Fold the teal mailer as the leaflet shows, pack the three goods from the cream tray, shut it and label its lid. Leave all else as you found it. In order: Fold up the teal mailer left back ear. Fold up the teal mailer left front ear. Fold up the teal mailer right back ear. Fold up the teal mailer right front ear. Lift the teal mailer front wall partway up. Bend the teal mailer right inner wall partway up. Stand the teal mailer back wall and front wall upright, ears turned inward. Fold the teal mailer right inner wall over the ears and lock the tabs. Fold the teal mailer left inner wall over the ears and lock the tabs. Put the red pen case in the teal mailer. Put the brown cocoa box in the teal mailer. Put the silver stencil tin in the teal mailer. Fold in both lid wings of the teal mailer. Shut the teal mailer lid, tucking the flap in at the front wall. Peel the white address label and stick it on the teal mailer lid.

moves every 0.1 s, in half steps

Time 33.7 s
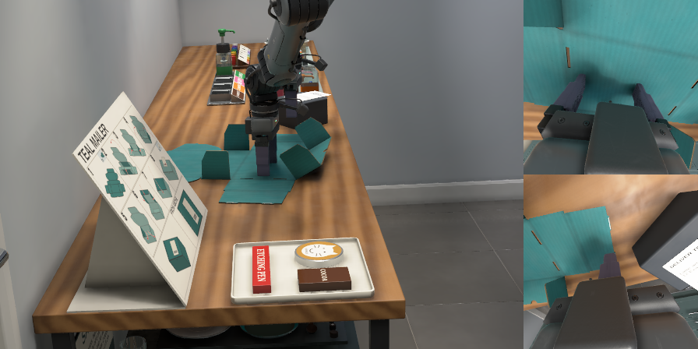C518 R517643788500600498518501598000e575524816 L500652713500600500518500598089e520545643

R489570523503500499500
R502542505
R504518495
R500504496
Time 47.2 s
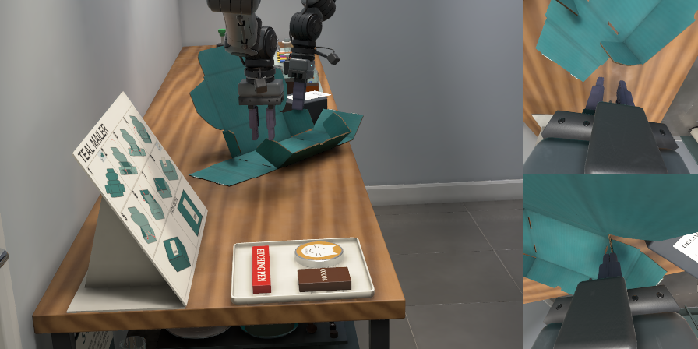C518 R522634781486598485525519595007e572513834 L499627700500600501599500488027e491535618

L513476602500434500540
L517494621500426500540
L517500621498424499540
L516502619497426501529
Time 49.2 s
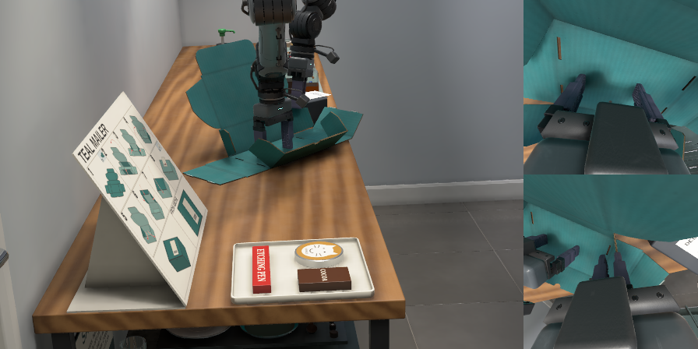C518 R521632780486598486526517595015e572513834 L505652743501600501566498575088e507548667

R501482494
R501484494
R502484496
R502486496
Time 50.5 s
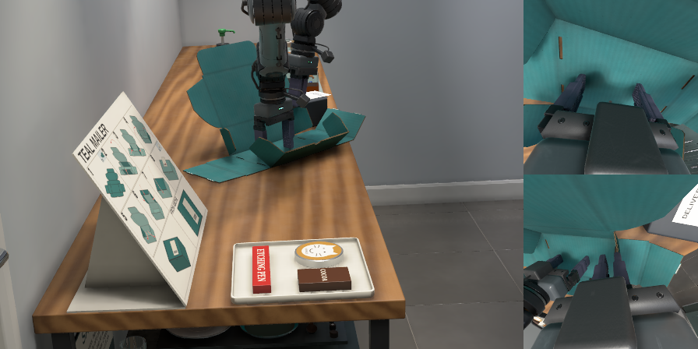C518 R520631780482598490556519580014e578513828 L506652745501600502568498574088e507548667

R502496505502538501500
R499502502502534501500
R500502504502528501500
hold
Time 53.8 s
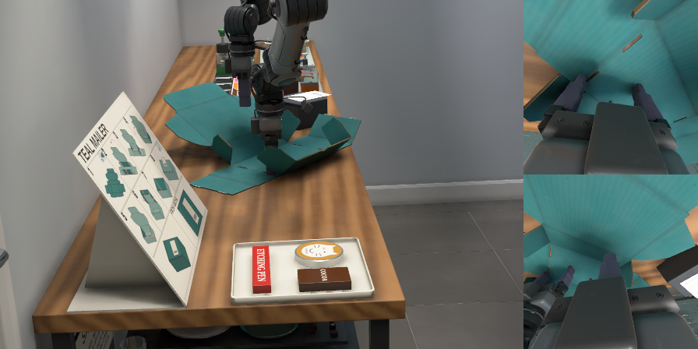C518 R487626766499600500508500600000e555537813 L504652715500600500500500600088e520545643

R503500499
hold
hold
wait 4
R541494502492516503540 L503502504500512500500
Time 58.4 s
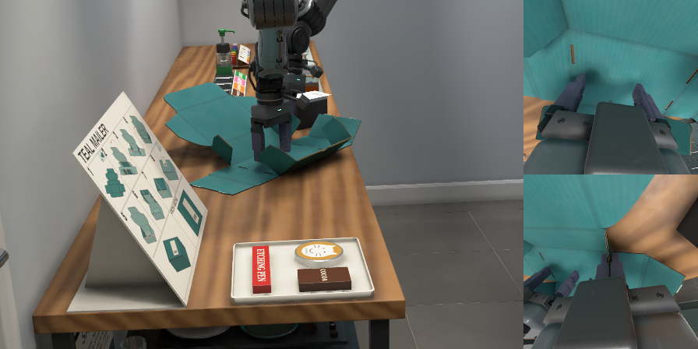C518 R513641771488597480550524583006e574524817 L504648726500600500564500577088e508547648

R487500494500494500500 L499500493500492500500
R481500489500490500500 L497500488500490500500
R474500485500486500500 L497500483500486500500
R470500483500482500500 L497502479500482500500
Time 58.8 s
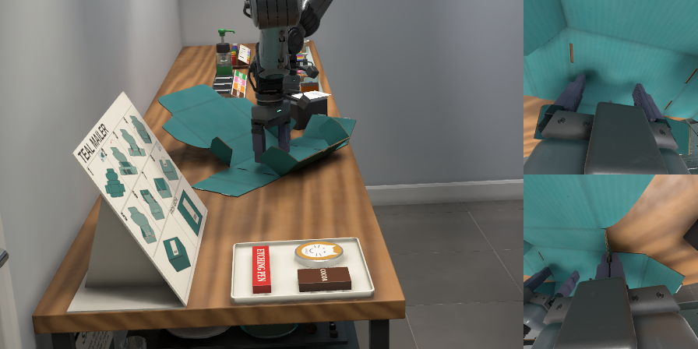C518 R510641769489597479545523586006e571527817 L504648724500600500559500581088e509547646

R463498480500480500500 L495502478500478500500e506498483
R458498477500476500500 L498502477500476500500
R455500474500474500500 L497502474500474500500
R456500472500472500500 L497504474500472500500
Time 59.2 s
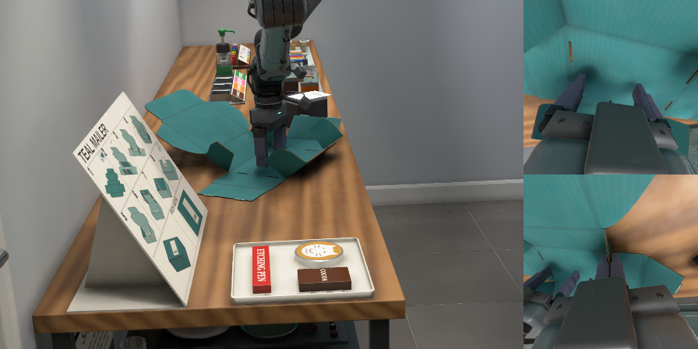C518 R500641764493597478528523593006e563532816 L503649718500600500542500591088e512546642

R455500469500472500500 L499504475500472500500
R456498467500472500500 L498504477500474500500
R459500469500474500500 L500506478500476500500
R463500471500478500500 L500506482500476500500
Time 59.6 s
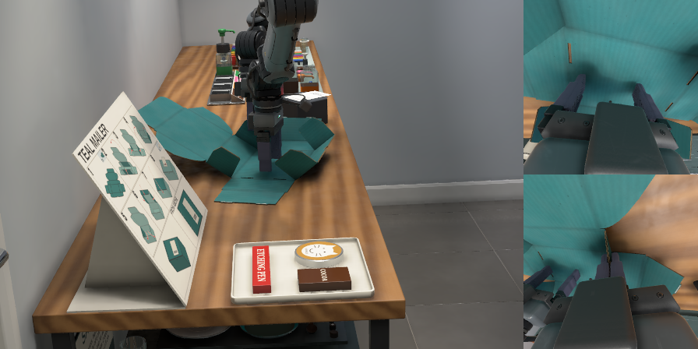C518 R491641757498597477507523597006e553538812 L503650713500600500523500597088e516545639

R469500476500480500500 L501504485500480500500
R475498479500484500500 L500502487500484500500
R483500485500490500500 L500502491500488500500
R490500488500494500500 L500502496500492500500
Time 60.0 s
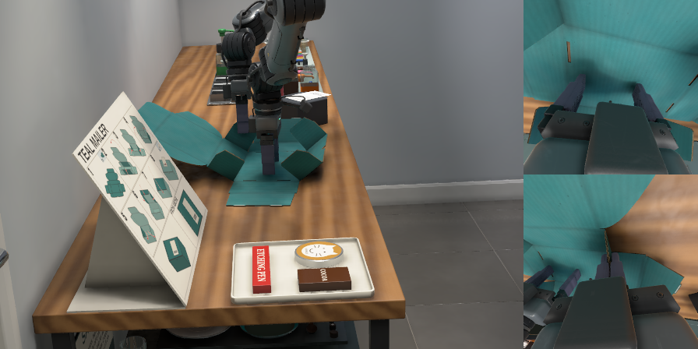C518 R486640753500597477496523597006e546541809 L503651710500600500511500599088e519544638

L500508500
L502514501
L502516501
R500500500500500500524 L500514500
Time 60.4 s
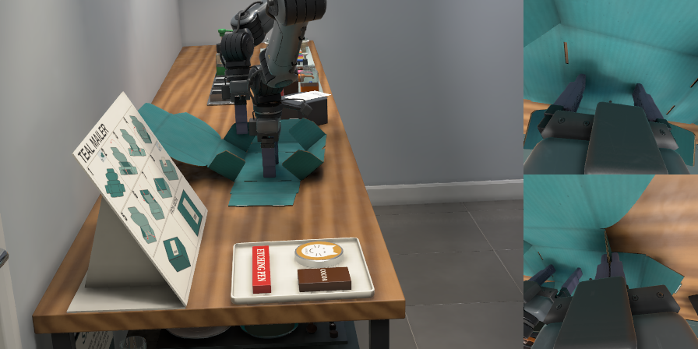C518 R485641752501597477495523597006e545542809 L503652710500600500508500600088e519544639

L500516500
hold
hold
hold
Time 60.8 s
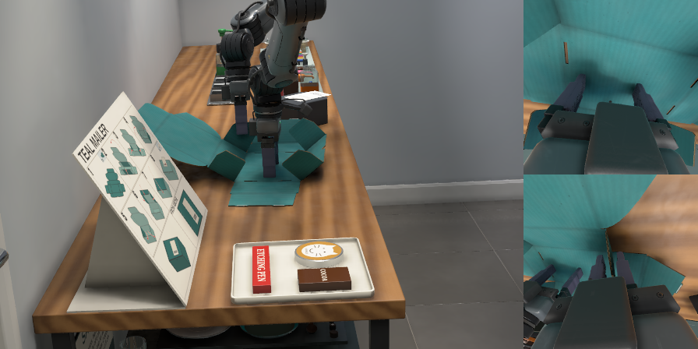C518 R485641752501597477495523597023e545542809 L503652710500600500508500600088e519544640

hold
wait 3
R500498504
R501498507
hold
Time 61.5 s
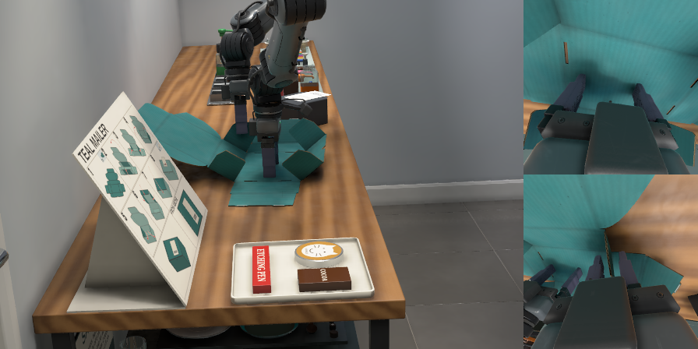C518 R485641752501597477495523597030e545542809 L503652710500600500508500600088e519544639

hold
hold
R500454513e512492517
R504418524501500498470
R525442541511506486500
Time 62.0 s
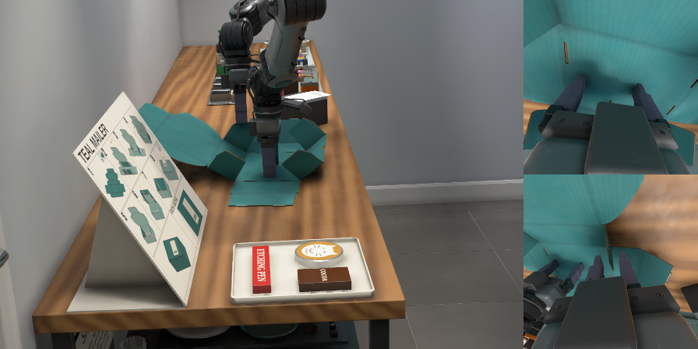C518 R485632755501597477495523597030e548540812 L503652710500600500508500600088e519544639

R543490543522514473500
R533534529528516469500
R515558505526514468500
R505534476507508481500
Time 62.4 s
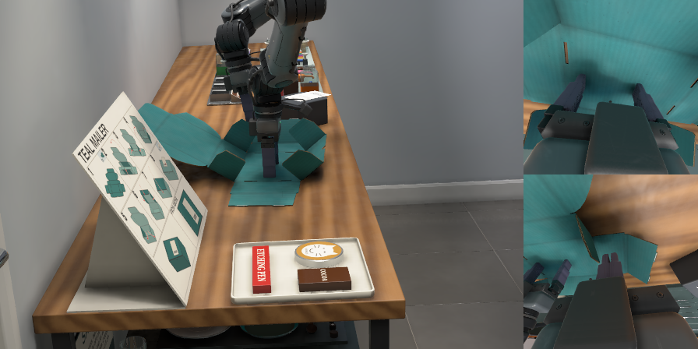C518 R491635760517598492507507600003e544544801 L503652710500600500508500600088e519544639

R507498454487504494500
R505490449478500500500
R496498445477500502500
R490510448481500502500
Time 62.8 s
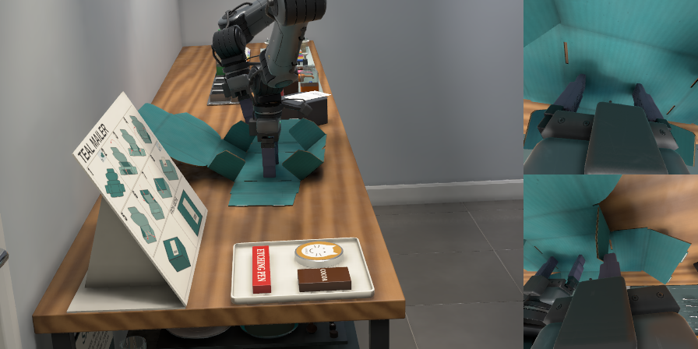C518 R492636749522596480510518598000e544545795 L503652710500600500508500600088e519544639

R484518450483500503500
R480524459
R478530467
R478532476
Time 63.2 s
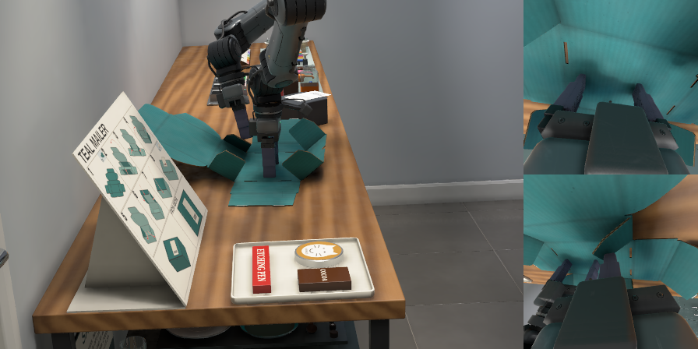C518 R488642739521594473509525596000e538547792 L503652710500600500508500600088e519544639

R480530486
R483524494
R487518498
R493512501
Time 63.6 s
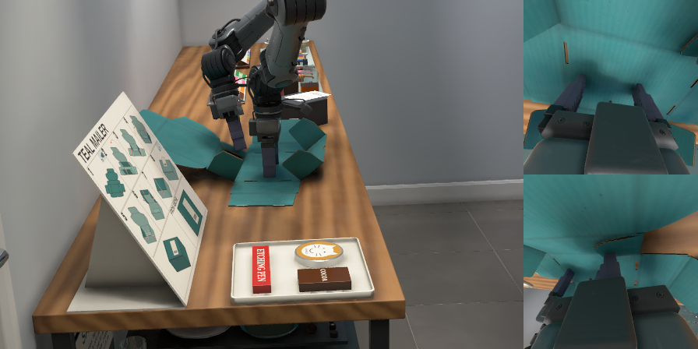C518 R484647737521594473509525596000e532548790 L503652710500600500508500600088e519544639

R499502502498500499500
R515478505
R531450513500500500500 L501508498
R546434529504500500500 L498476495500502496500
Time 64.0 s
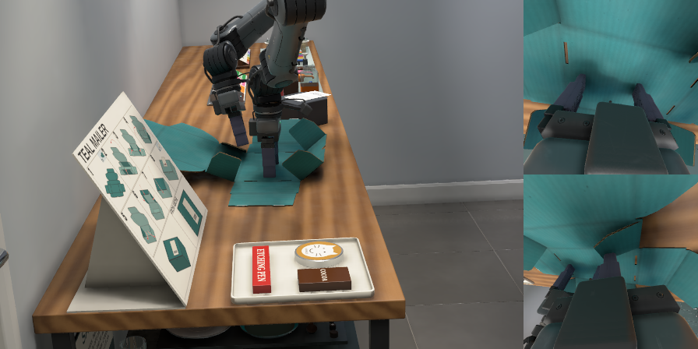C518 R487642738521594473509526596000e537547791 L503652710500600500508500600088e519544639

R549434537506500501500e567484522 L495434491500502491460
R547456509511500505500e557482530 L490410484500500491460
R545486482514502511540e537482542 L485412477498500490460
R543516465516502512540e507486554 L474422461499500488500
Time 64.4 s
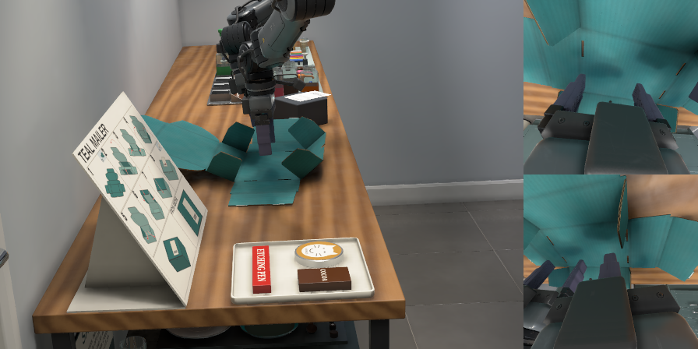C518 R497633740517596480509519598000e549544798 L501636707507600499509500600088e524540631

R541536471518502513540 L463436449499500488500
R533548478517502515540 L454460435498502490460
R525556485517502515540 L448484428498502490460
R512562493517502515540 L449504422499500488460
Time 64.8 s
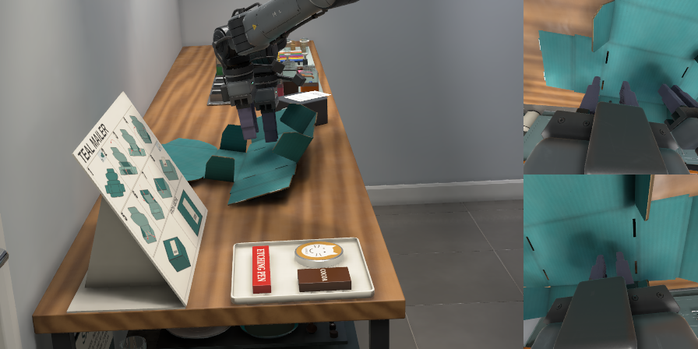C518 R504643735507600493509506599029e542544805 L491626694515599499510500600031e539536633

R503560499515502514540 L453522424499500488469
R499542502509502509540 L464546442496500489500
R498524499503500504530 L471558464497500492500
R500516500 L484540483498500495500
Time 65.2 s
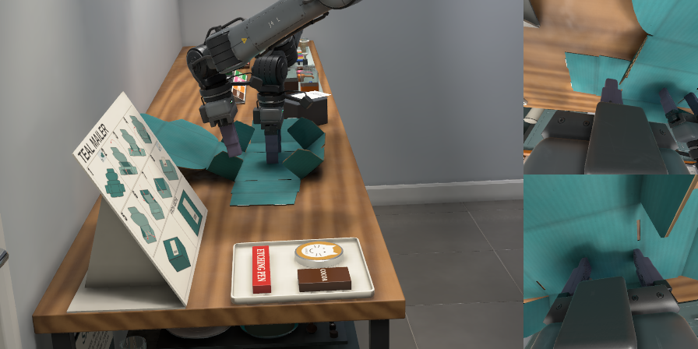C518 R505652734500600500510500600079e535545802 L484633682523597498510500600000e540539645

R500514500
hold
hold
hold
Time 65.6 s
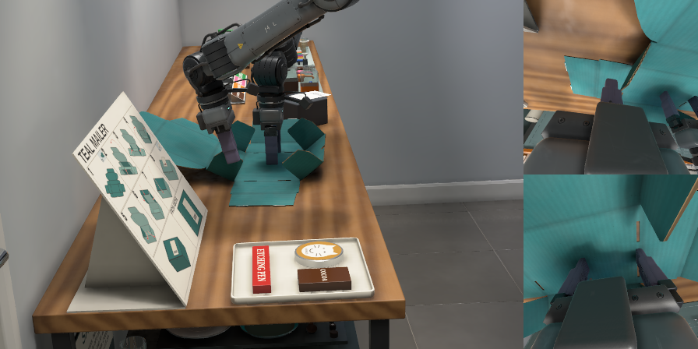C518 R504652734500600500509500600088e535545802 L483637681524597498510500600000e538540646

hold
hold
L499500497
L500500496
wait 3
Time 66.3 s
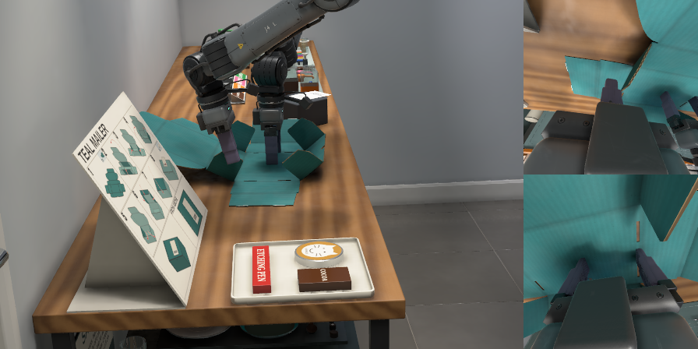C518 R504652734500600500509500600088e535545802 L483637681524597498510500600000e538540646

L501504507504500500500
L504506515507498499500
L508498529513498500500
L509488540519500498500
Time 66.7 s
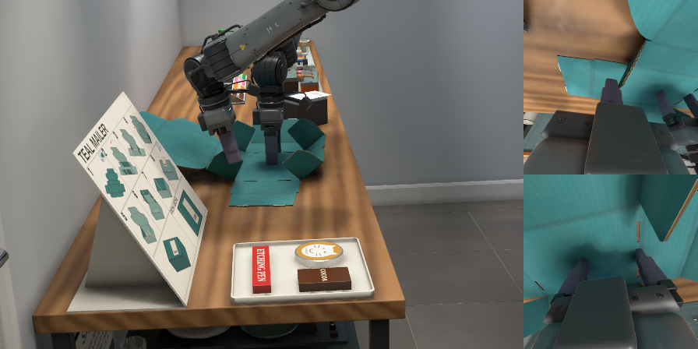C518 R504652734500600500509500600088e535545802 L483637684524597504509494599000e540539650

L510490549521500497500
L505500554523500498500
L501510554521500499500
L495518551516500499500
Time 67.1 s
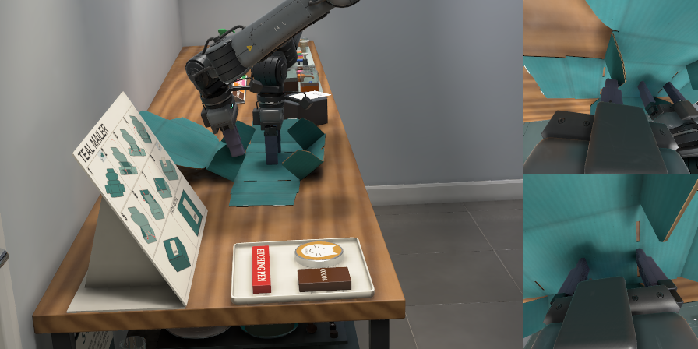C518 R504652734500600500509500600088e535545802 L485637696526595519509478597000e542539662

L490526544509500500500
L487532536
L485534526
L485532517
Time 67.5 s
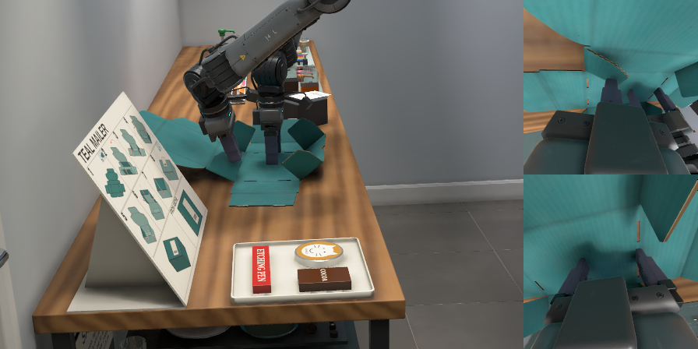C518 R504652734500600500509500600088e535545802 L483643704526594523509474596000e535542663

L487526509
L491520505
L495514502
L500504500
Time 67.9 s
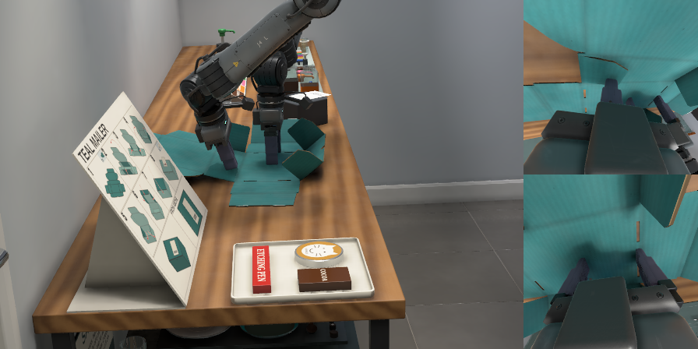C518 R504652734500600500509500600088e535545802 L480648706526594523508474596000e531544663

L513476495e521494494
L526448484
L533432465498500499500
L537426451495500502500
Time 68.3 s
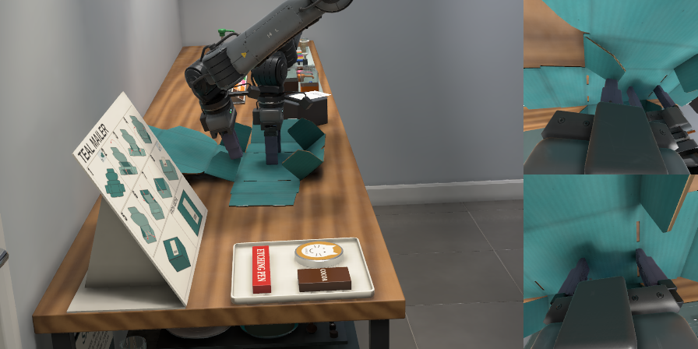C518 R504652734500600500509500600088e535545802 L483641703526594523509474596000e540540663

L548428441489498514500
L563438439487496527500
L573460436489496532500e559418320
L578482431489496532500e525414330
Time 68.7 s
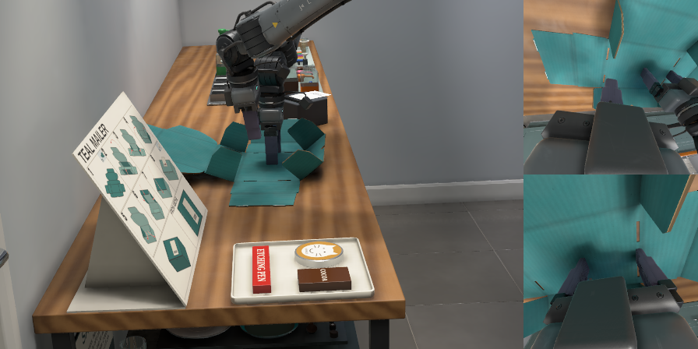C518 R504652734500600500509500600088e535545802 L497626690509598515510484598000e556527637

L580506432489496532500e507426375
L577530437488496534500e510448434
L556562458488496534500e512490499
L528578484489496532500
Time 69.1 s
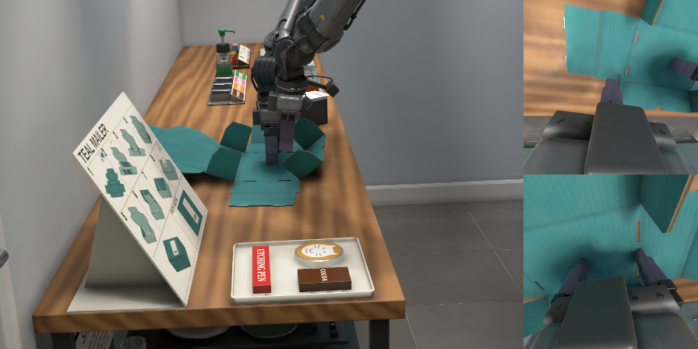C518 R504652734500600500509500600088e535545802 L512633677485599506509495599000e558516621

L499542529504498520500
L486494560520500505500
L489484564525500499500
L501496558524500496500
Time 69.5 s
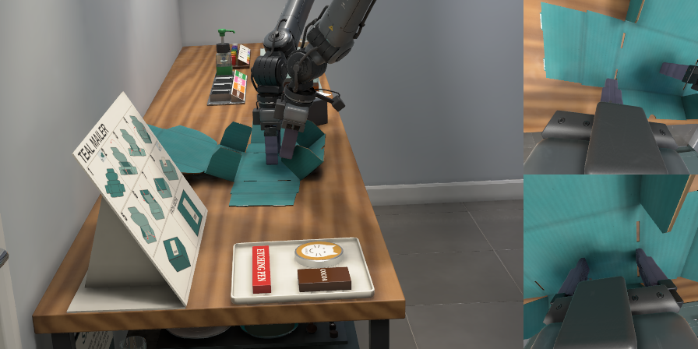C518 R504652734500600500509500600088e535546802 L511636686476596514509488599000e558519626

L511508554521500497500
L517516548516500499500
L524524543510500498500
L526528533
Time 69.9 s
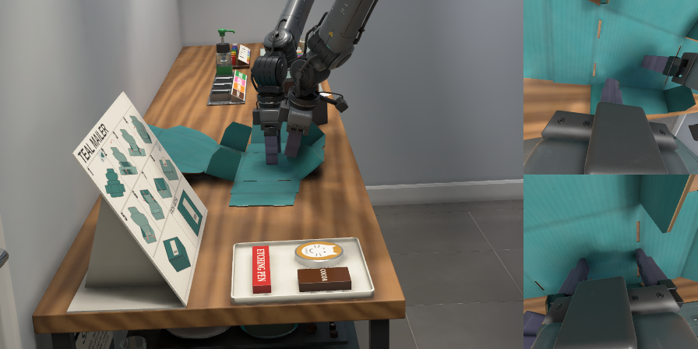C518 R504652734500600500509500600088e535546802 L515640698478594527508474596000e557522630

L526528524
L526526515
L521524508
L514518503
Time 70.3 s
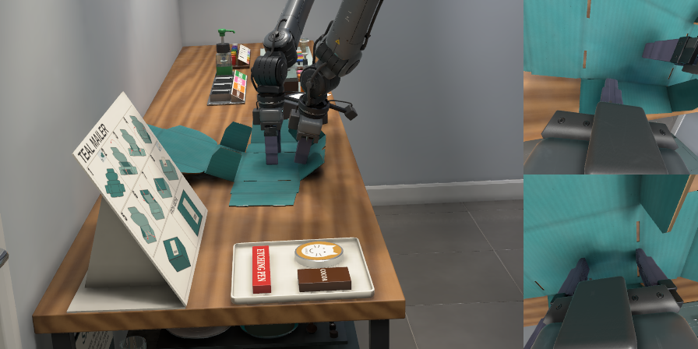C518 R504652734500600500509500600088e535546802 L520646702478594527509474596000e557525635

L509510500
L504502497
L483480494
R500508500500500500460 L462456486
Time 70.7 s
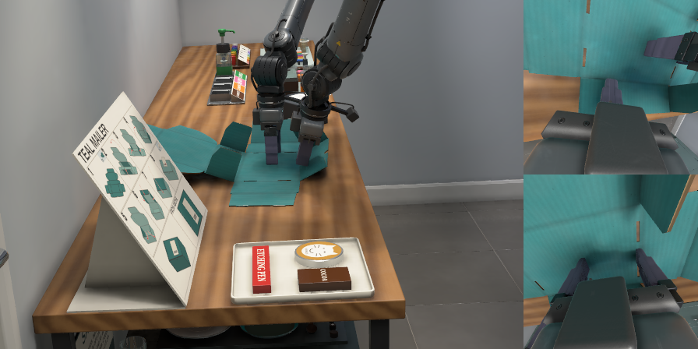C518 R504652734500600500509500600088e535546802 L520645702478594528509474596000e557525635

R498470499500492500460 L448440470497500501500
R495426497500480500460 L447438463495504502526
R492412498500456500500 L470452474490528502500
R489426504500432500500 L496470489486556502500
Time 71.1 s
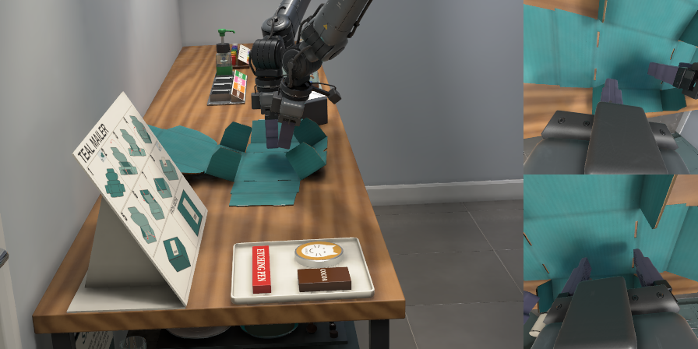C518 R504642734500600500498500600080e535544808 L510634696479594526513477596000e556520625

R477438511500422500460e471488533 L508480497484568501500
R467444517500420500468 L510480498482570500500
R456456527500420500500 L512482494481568502500
R451470532503420499500 L514484494484568501500e452514470
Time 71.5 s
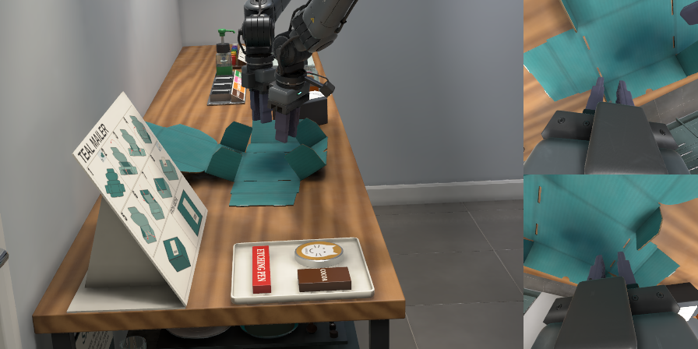C518 R498629737499600500443500582026e531542814 L512628695490597521559489580026e548522618

R449486537503422499500 L516488490484570501500
R446500538500422500500 L514492485484570501500
R448512544500422500500 L518498486484568501500
R453516542501426498500 L516504485484568501500
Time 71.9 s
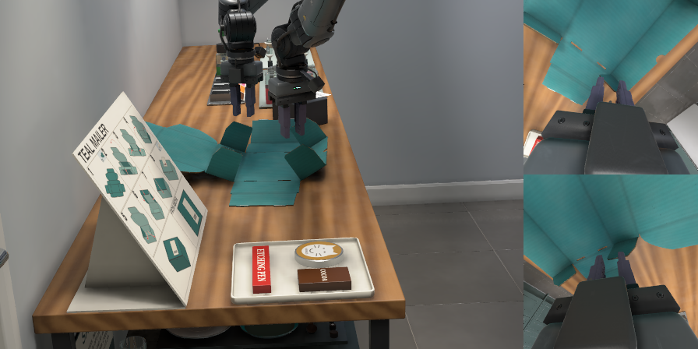C518 R485627746499600500404499528026e521540817 L516626692498599511594498534026e537525612

R470512525501456498500 L515508483484566501500
R490504506500486500500 L512508484486558502500
L510506489491538500500
L504502495496518500500
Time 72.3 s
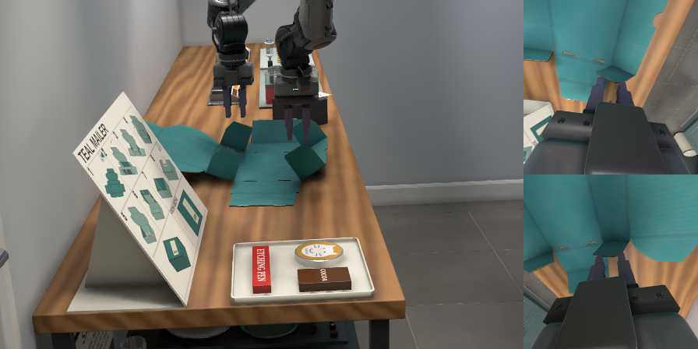C518 R482629750499600500400499508026e516539819 L519627689500600501600500494026e527529612

hold
hold
hold
hold
R501502498 L501502503
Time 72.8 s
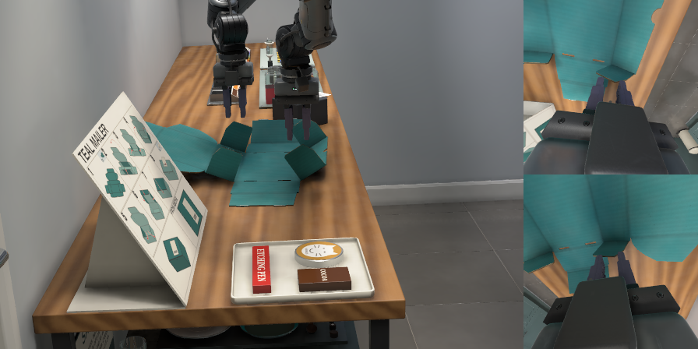C518 R482629750499600500400499509026e516539819 L519627689500600500600500491026e526529612

R500502496 L500502504
hold
hold
hold
R497512501500498500500 L504510502
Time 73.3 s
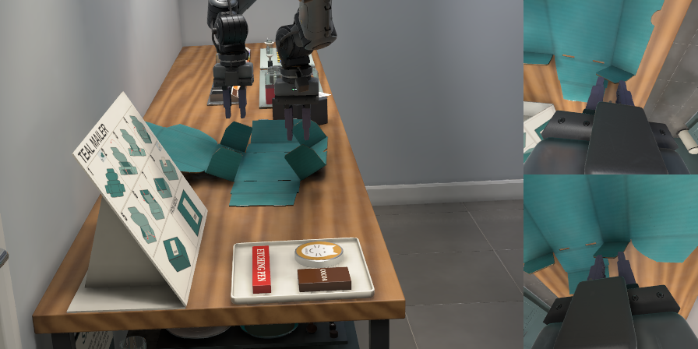C518 R482629749499600500400499509026e516539818 L519628689500600500600500491026e526530613

R496522503 L507522503
R498522504 L505520503
R502514501 L502514501
R505508498 L497510501
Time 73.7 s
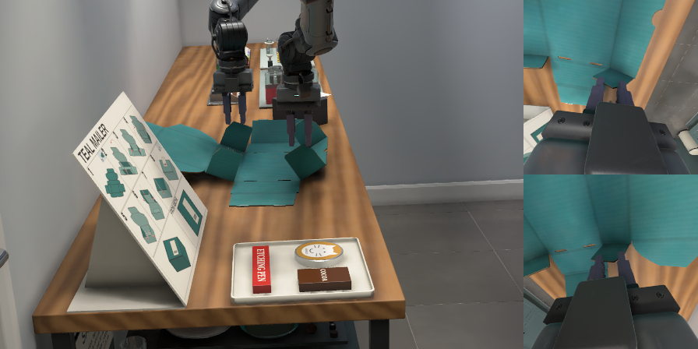C518 R481633749499600500400499508026e515539818 L520632690500600500600500491026e527531614

R509504500 L493506501
R520500501 L485506499
R531498500 L478506500
R541500498 L473506500
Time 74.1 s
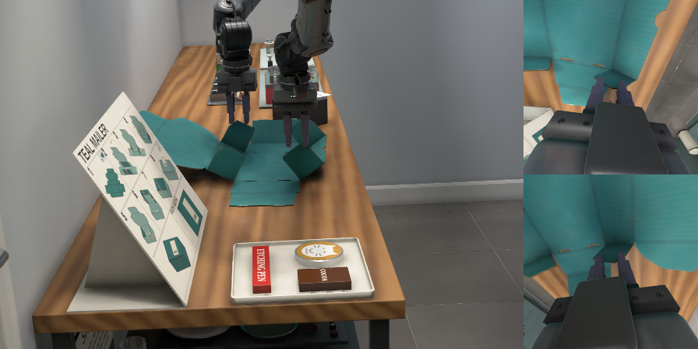C518 R484632749499600500400499508026e516538820 L518632690500600500600500491026e527531615

R543504499 L469508500
R547508499e506496510 L467512499
R549512499 L469514500
R547516500 L469516500
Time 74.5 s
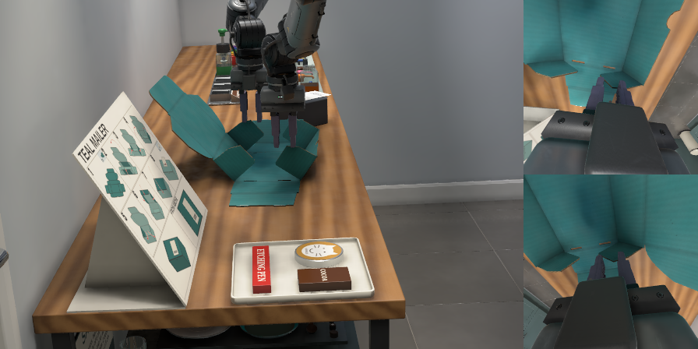C518 R493632748498600500400498508026e518537822 L510632691500600501600500492026e527531615

R544520501 L471516499
R538520500 L471516499
R533520501 L471518499
R526518501 L474518499
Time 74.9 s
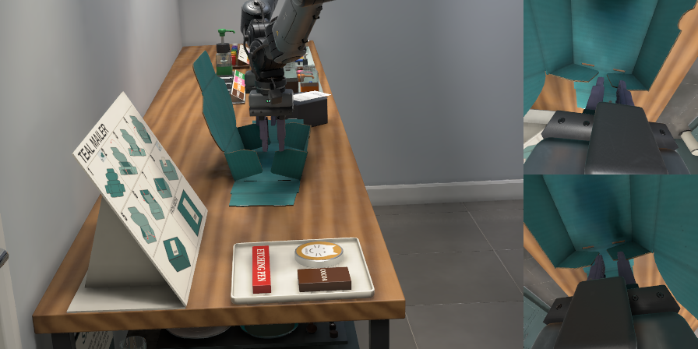C518 R501634747499600500400499508026e519537823 L504634692500600500600500492026e527533617

R521516503 L480516499
R514514503 L487512500
R508512502 L491510500
R504508502 L496508498500500500500
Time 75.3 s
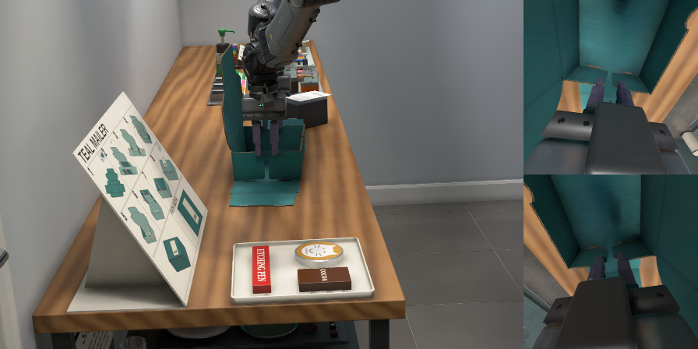C518 R505636747499600500400499508026e519537823 L501636692500600500600500492026e526534619

hold
hold
R499502502 L500508500
R499496502 L500512500
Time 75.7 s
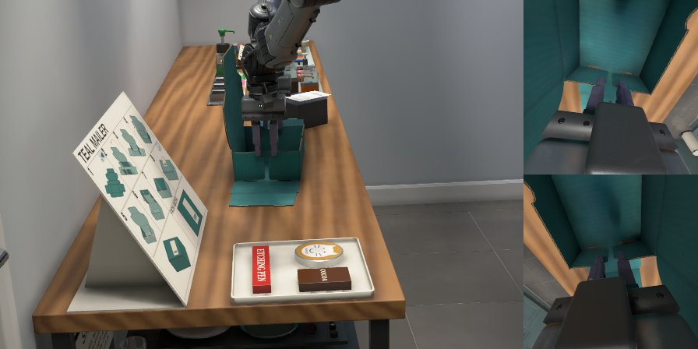C518 R505636747499600500400499508026e519537823 L500636692500600500600500492026e527534619

R501478503 L501512498
R504460506500506500500
R518460531497528496500
R529470554492556494474
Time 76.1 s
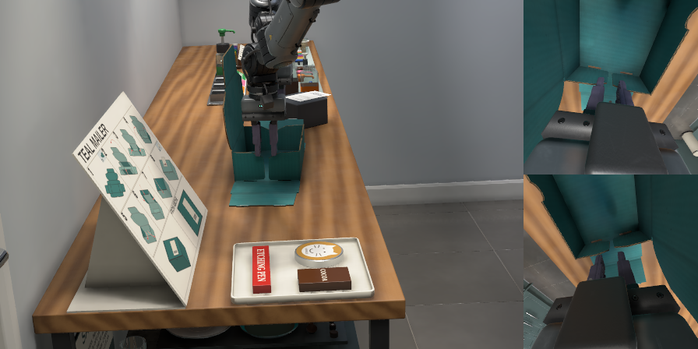C518 R506630750500600499401500517026e524535828 L500637692500600501600500492025e527534619

R529480568491576491500e567456559
R520486565491586491500
R511492565490588493500
R505498567490588493500
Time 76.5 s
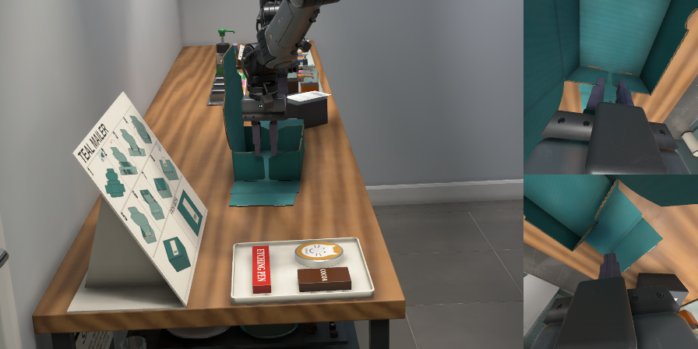C518 R511626766503599489436510576000e538525839 L500637692500600501600500492025e526534619

R498504568489588490500
R495512564489588490500
R491522560490580493500e521470521
R490530553492568494500
